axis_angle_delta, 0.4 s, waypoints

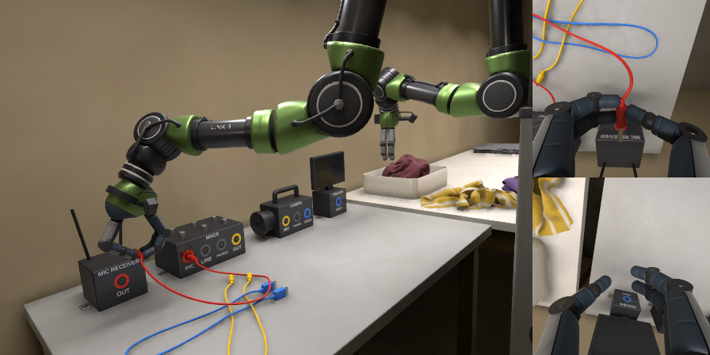R 399 -330 217, 0 0 -100, -34 94 0, 27, tips 0 -23 146, 12 21 146, -12 21 146. L 449 513 127, 0 0 -100, 4 100 0, 6, tips 0 13 126, 12 -9 130, -12 -11 130. Base. Camera -209 768 385, 73 -66 -18, -68 -73 -7

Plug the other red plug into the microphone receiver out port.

right position: 0.0 0.0 -6.5; gripper: 2.7; thumb: 0.0 0.0 0.0; index: 0.0 0.0 0.0; middle: 0.0 0.0 0.0
left position: 0.8 0.0 -7.1; rotation: -0.18 -0.02 -0.98 0.2; gripper: 0.0; thumb: 0.0 -1.1 -0.7; index: 0.0 0.9 -0.6; middle: 0.0 1.0 -0.6
base: 0.0 0.0 0.0
